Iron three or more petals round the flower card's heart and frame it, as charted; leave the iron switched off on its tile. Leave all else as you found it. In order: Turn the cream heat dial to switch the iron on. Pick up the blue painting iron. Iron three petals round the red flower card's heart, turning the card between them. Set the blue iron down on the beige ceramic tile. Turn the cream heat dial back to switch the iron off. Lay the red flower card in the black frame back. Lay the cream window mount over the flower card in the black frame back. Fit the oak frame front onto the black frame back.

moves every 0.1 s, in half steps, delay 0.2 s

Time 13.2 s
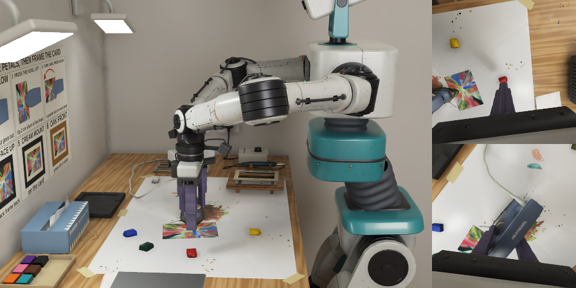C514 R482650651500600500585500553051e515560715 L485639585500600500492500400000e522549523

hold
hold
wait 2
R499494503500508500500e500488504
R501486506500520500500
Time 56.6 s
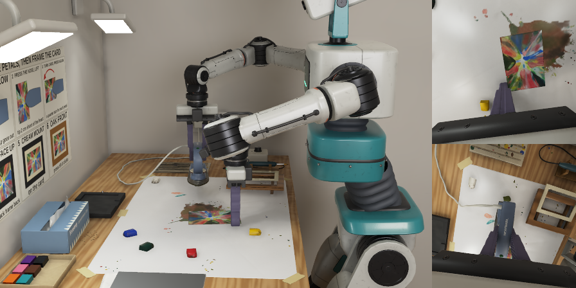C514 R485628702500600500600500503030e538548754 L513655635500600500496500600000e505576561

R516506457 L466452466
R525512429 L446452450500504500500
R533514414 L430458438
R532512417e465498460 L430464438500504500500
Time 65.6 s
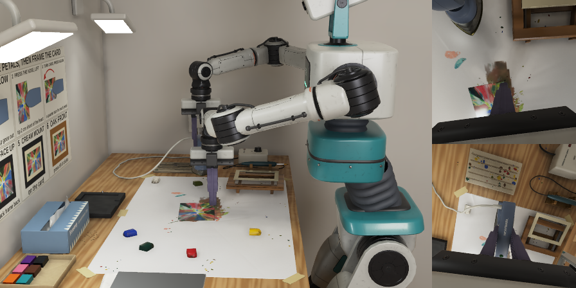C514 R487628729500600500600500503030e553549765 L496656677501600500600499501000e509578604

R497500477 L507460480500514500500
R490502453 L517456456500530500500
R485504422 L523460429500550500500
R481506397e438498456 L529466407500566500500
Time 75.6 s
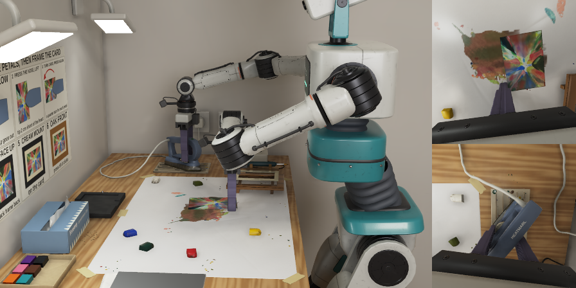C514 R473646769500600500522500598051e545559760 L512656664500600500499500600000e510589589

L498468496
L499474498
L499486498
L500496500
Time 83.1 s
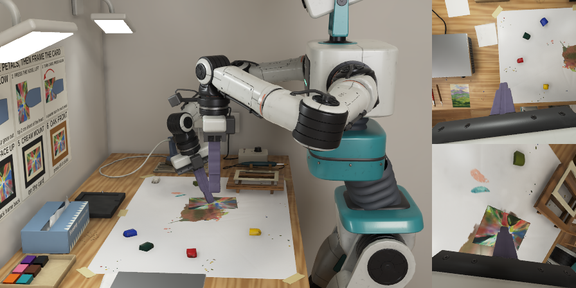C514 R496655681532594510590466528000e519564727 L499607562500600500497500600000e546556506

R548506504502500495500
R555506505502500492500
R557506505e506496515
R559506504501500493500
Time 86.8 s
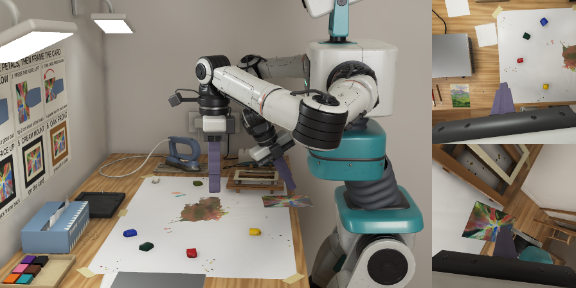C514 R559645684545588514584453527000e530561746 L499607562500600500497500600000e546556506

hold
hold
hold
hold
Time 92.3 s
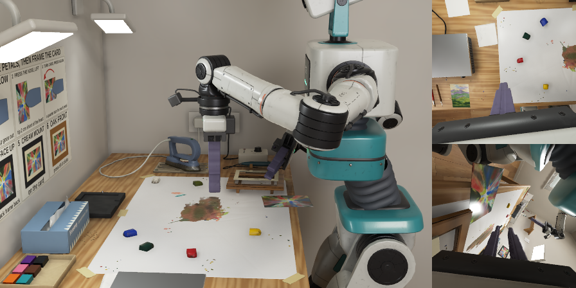C514 R547634688457521412519407468023e647594730 L499607562500600500497500600000e546556506

R593526538465488478500e490520490
R562544526475488484500e477522512
R527566513487492489500
R502576504
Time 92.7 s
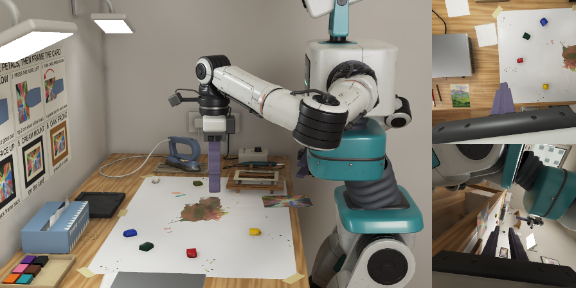C514 R570638699464502407503400496026e647597727 L499607562500600500497500600000e546556506

R492570498499496498500
R489554497
R492534498
R497516499
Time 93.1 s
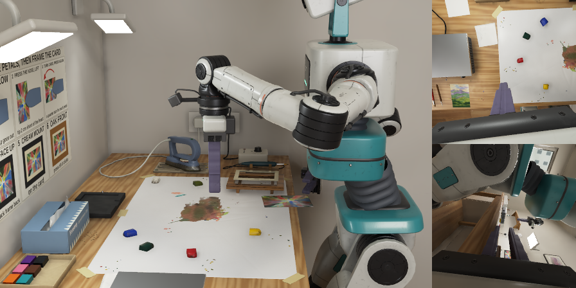C514 R570654700466499406500400501026e638606728 L499607562500600500497500600000e546556506

hold
hold
R499500498
R497500495
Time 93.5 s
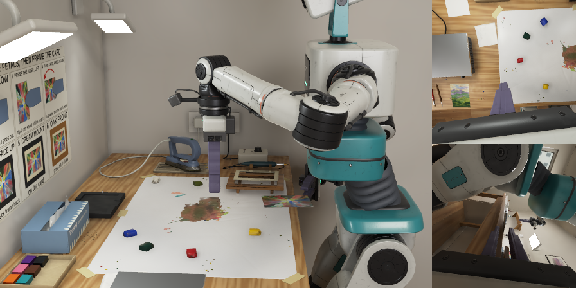C514 R570656699467500406500400500026e637607729 L499607562500600500497500600000e546556506

R495500487
R492500477
R489500472
R490500473
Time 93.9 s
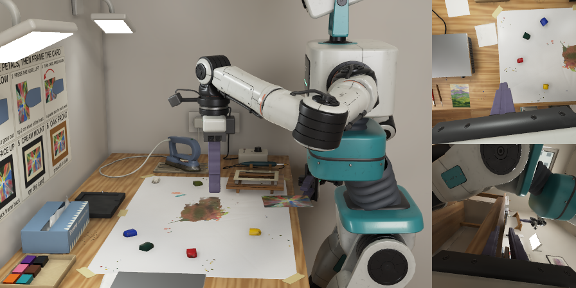C514 R569656697467500406500400500026e637607727 L499607562500600500497500600000e546556506

R492500481
R497500490
R500500496
R499500498
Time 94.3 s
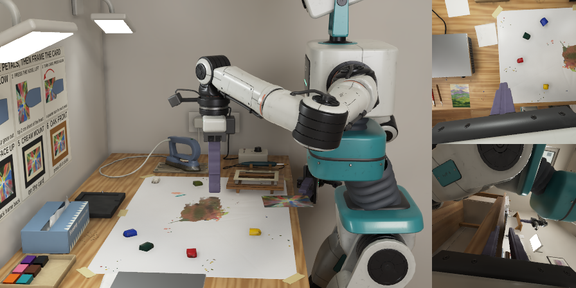C514 R567656692467500406500400500026e638607725 L499607562500600500497500600000e546556506

R500500500500500500474
hold
hold
hold
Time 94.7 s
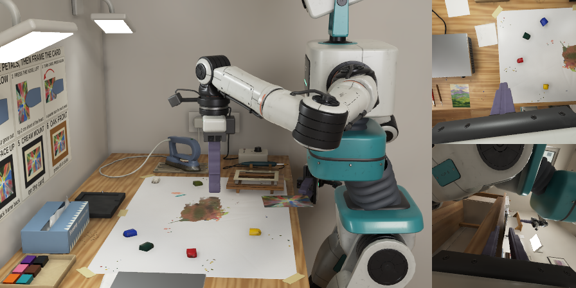C514 R567656692467500406500400500016e638607725 L499607562500600500497500600000e546556506

R498500501
R498492501
R500478500
R501456497
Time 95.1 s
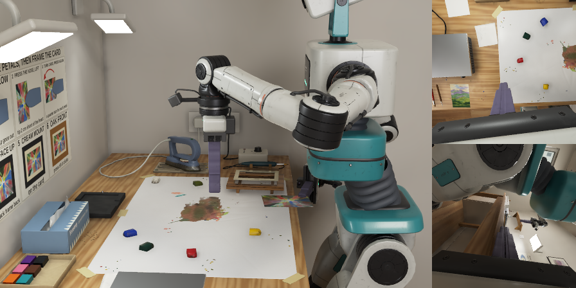C514 R567656692467500406500400500000e638607725 L499607562500600500497500600000e546556506

R498438496
R496418493
R496404488
R496398488e538450502
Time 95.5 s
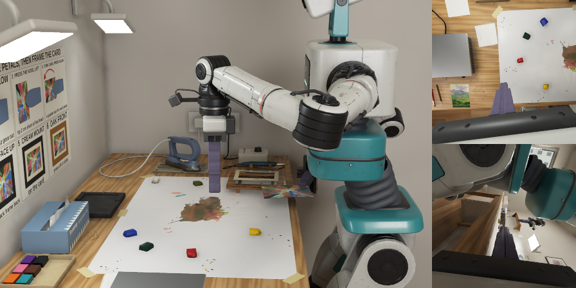C514 R567642691467500406500400500000e645601725 L499607562500600500497500600000e546556506

R497400490e533462489
R500416496e522484474
R499436498e512502468
R500462500e504510473
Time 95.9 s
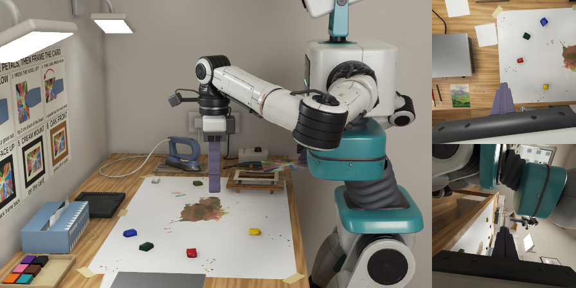C514 R566621689467501406499400499000e652593723 L499607562500600500497500600000e546556506

R500484500e498512480
Re499508489
hold
hold
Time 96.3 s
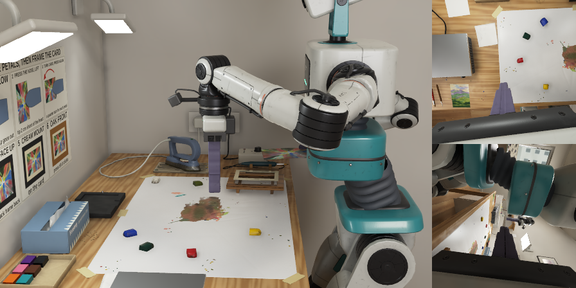C514 R566616689467500406500400500000e652594718 L499607562500600500497500600000e546556506

hold
B499500504
B498500516
B496500532
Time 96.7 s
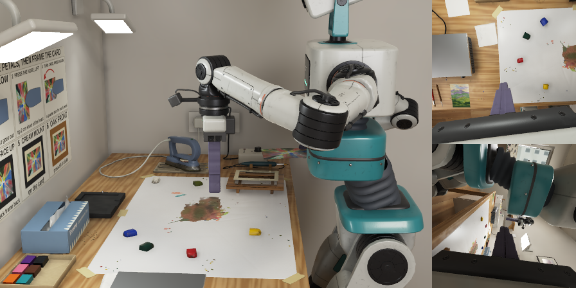C514 R566616689467500406500400500000e652595719 L499607562500600500497500600000e547556506

L501500497 B495500547
R500500500 B494500558
B493499564
B493499565
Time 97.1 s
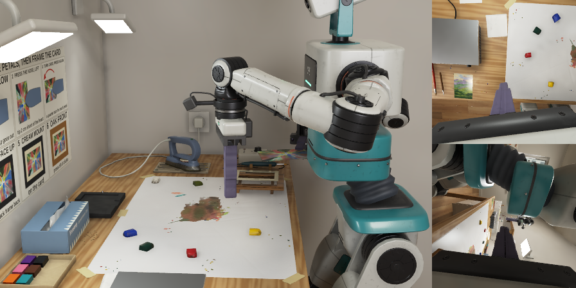C514 R561616684480500402500400500000e642595725 L512607549500600500484500599000e567556500

R500500500 B494500561
B495500553
B496500540
B497500524
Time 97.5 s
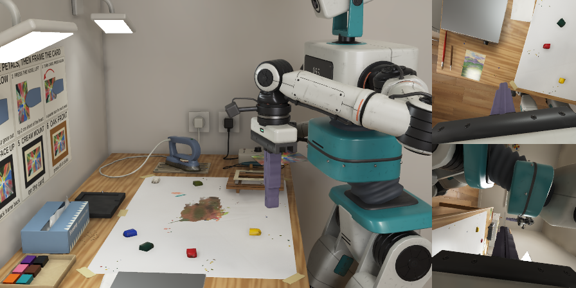C514 R555616676501500400500400500000e627595732 L535607534500600500464500593000e596556497

hold
R501500502 L498500501
hold
hold
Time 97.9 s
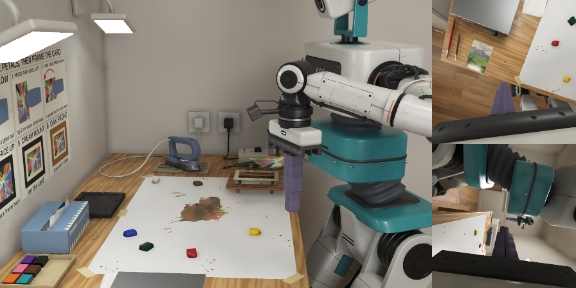C514 R555616675503500400500400500000e624595733 L538607532500600500462500592000e602556497

L500500500
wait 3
Re496484518
Re493470533
R496500500500502500500e493470533
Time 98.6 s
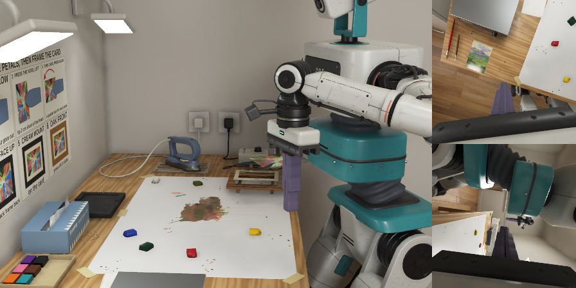C514 R555616675503500400500400500000e624593735 L538607533500600500462500592000e602556497

R476500497498508501500e494492515
R451496493497516504500
R411496487496530505500
R379494482494542506500
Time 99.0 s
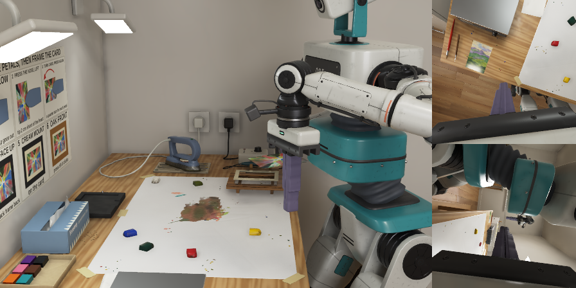C514 R551616675499499400501400501000e622591738 L538607533500600500462500592000e602556497

R359494483494548506500
R348494489495550503500e475558461
R347492494494552501500e470556462
R348494500493552499500e466556457
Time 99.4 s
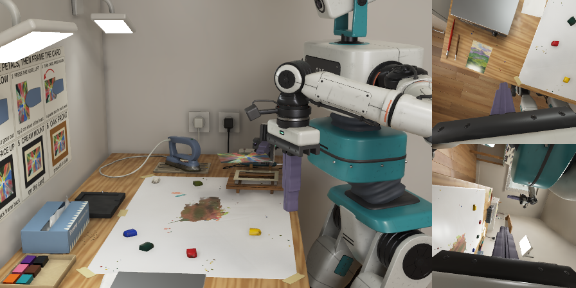C514 R524615671468494405506400504000e617604731 L538607533500600500462500592000e602556497

R347496503494554497500e458554457
R348498505494554494500e450548463
R348502505495554491500e438542477
R357504505499550489500e428532501
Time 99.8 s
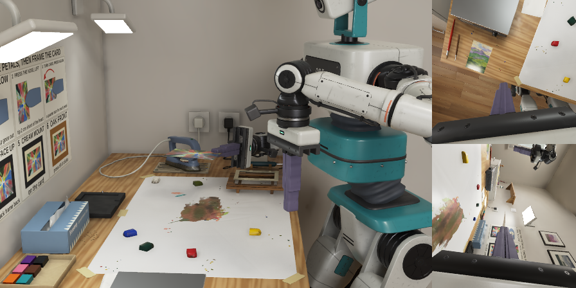C514 R490614671435490425507400507000e607616722 L538607533500600500462500592000e602556497

R397504503500538491500e435514524
R437504502499526494500e447492549
R455500497499518494500e436470583
R457500496499516494500e408444611
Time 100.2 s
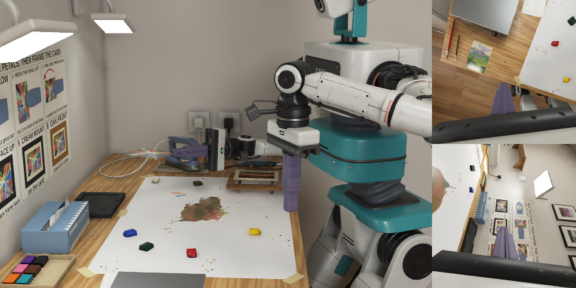C514 R464614671414493449503400508000e593620726 L538607533500600500462500592000e602556497

R459504500501516493500e399442595
R459506504502518495500e416462550
R448510501502522492500e418486512
R422512494503532485500e407520466
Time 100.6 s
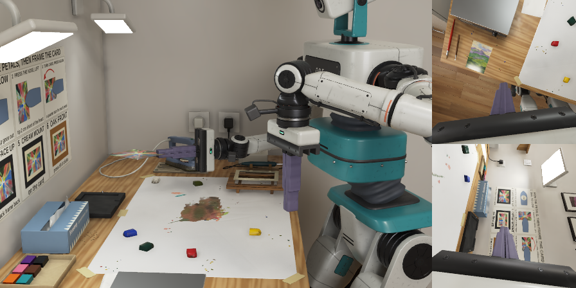C514 R454615671408497460499400508000e573610744 L538607533500600500462500592000e602556497

R402522487505542479500e400546420
R403530475509546475500e396550383
R414532467513548470500
R437534464515548469500
